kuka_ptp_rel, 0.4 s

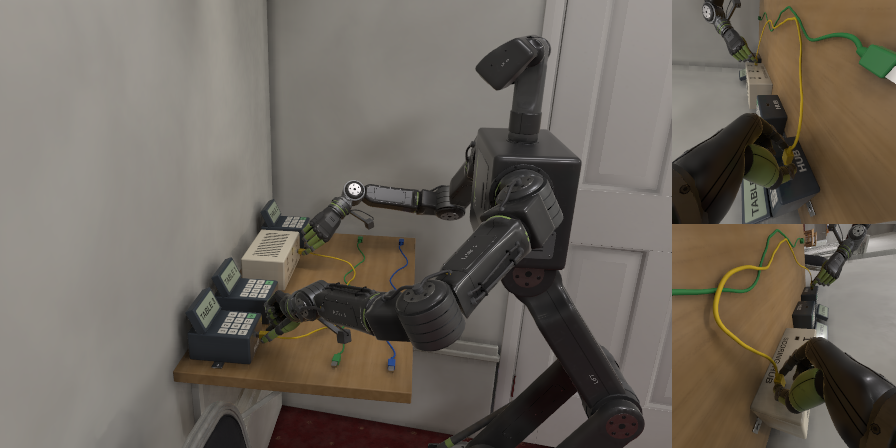R joints 15 44 -9 90 83 -56 -106, 539 -315 51, 70 -2 -72, 3 100 1, 4, tips 15 34 122, 16 62 124, 7 43 71, -10 41 63, -21 40 57. L joints 61 52 -86 96 77 -18 -66, 554 157 51, 69 -3 -72, 3 100 -1, 12, tips 15 -28 125, 15 -67 126, 6 -44 73, -10 -40 66, -22 -39 60. Torso joints 435. Base. Camera 297 1283 757, 9 -93 -36, -99 -10 1

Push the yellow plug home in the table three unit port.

R: PTP_REL {A1 0.22, A2 -0.06, A3 -0.11, A4 -0.16, A5 -0.04, A6 -0.05, A7 0.01}
R: GRIP(0.0)
R: SET_thumb({thumb_x 0.8, thumb_y 9.3, thumb_z -2.9})
R: SET_index({index_x 1.1, index_y -10.3, index_z -2.9})
R: SET_middle({middle_x 0.1, middle_y 0.5, middle_z -0.9})
R: SET_ring({ring_x 0.3, ring_y -0.3, ring_z -2.0})
R: SET_little({little_x 0.1, little_y -0.2, little_z -2.0})
L: PTP_REL {A1 -0.25, A2 -0.04, A3 0.22, A4 0.15, A5 -0.95, A6 0.16, A7 0.52}
L: GRIP(1.7)
L: SET_thumb({thumb_x 0.2, thumb_y -4.7, thumb_z 0.0})
L: SET_index({index_x 0.6, index_y 3.9, index_z 0.3})
